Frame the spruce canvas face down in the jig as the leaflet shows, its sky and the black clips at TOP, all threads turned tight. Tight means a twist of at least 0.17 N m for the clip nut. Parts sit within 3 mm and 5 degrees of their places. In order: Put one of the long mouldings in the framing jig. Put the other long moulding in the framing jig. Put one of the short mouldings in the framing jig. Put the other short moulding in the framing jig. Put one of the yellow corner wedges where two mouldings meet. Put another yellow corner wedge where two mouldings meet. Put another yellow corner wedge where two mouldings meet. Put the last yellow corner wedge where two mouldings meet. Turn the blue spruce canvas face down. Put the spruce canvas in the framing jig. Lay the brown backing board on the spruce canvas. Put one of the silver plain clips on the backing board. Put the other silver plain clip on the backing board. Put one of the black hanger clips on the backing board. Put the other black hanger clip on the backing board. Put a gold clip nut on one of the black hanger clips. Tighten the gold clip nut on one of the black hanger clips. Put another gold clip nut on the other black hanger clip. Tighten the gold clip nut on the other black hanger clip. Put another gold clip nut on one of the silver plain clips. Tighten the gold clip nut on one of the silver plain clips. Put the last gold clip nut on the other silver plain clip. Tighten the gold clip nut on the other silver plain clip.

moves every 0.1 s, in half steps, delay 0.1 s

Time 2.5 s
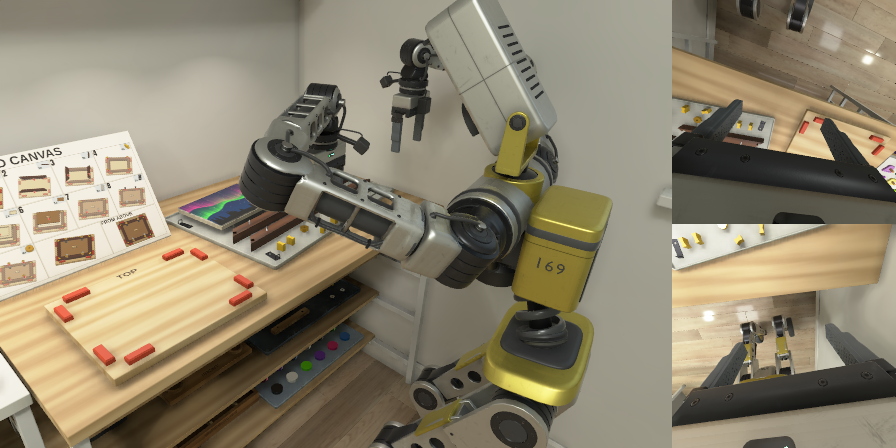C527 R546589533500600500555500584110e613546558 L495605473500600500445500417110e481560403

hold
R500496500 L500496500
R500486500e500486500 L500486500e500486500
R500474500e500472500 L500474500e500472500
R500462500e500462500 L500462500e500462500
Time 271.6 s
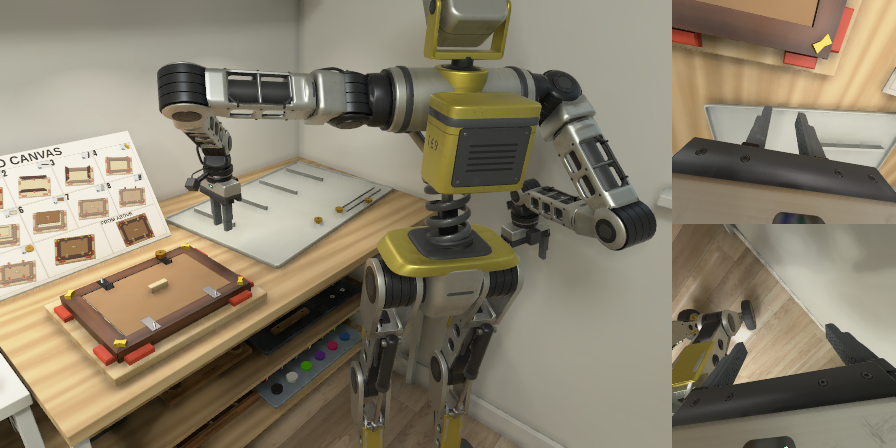C527 R633666522520598503593480532110e642599452 L435639511500600500423500564034e437544451

L594502576500442498500
L596500575502442498500
L596500575502442500500
L594500576500442500500e497546596
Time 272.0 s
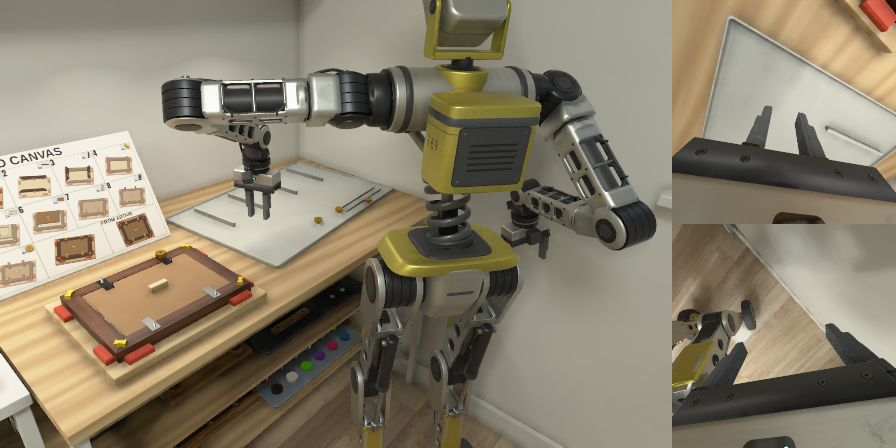C527 R633666522520598503593480532110e642599452 L456639528500600500404500527034e433553466

L594500576500442500500e506542606
L593500574500442500500
L591502572500444500500
L585506568500448498500
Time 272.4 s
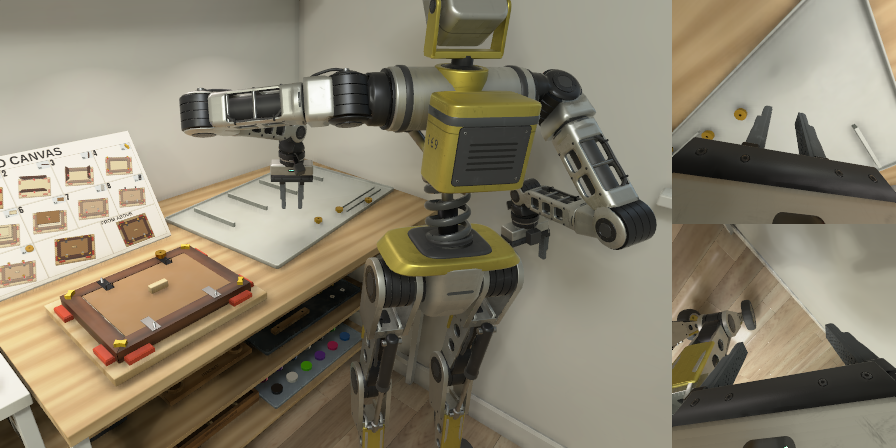C527 R633666522520598503593480532110e642598452 L478639546499600500402499481034e436565494

L566522553500458498500
L547534537502472500500
L523534518502486500500
L508526505
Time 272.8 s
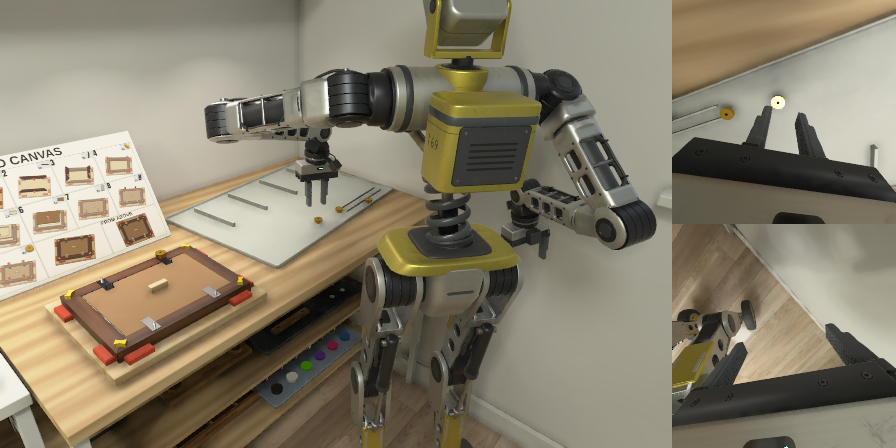C527 R633666522520598503593480532110e642598452 L490643555500600500410500456034e441572505

L500516500500498500500
hold
hold
hold
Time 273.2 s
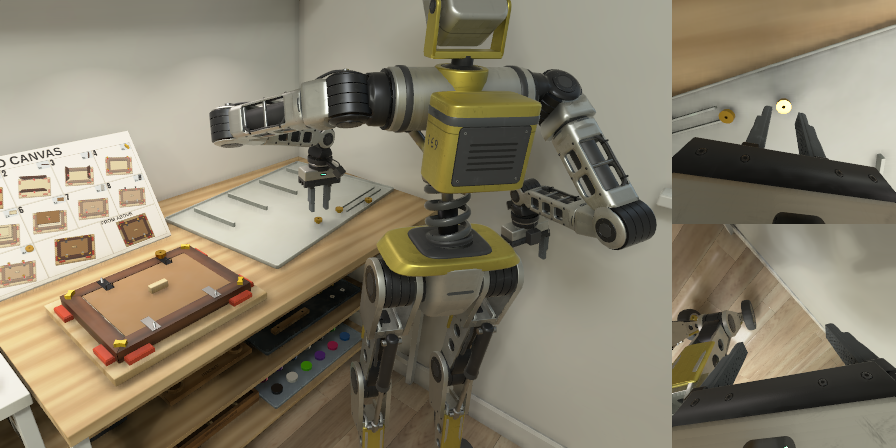C527 R633666522520598503593480532110e642598452 L491647556500600500411500454034e443574506

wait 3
L500508502
L500516502
L500530502
L500538502
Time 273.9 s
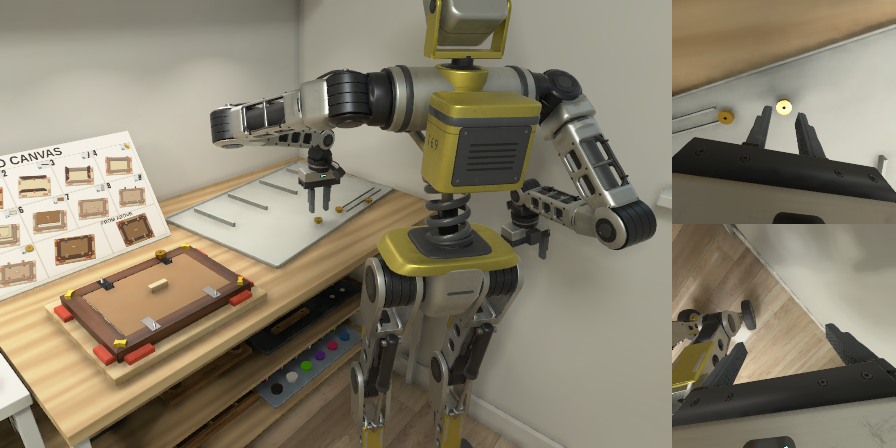C527 R633666522520598503593480532110e642598452 L491648556500600500411500454034e443574507

L500534500
L498524500
L500518500
L500512500
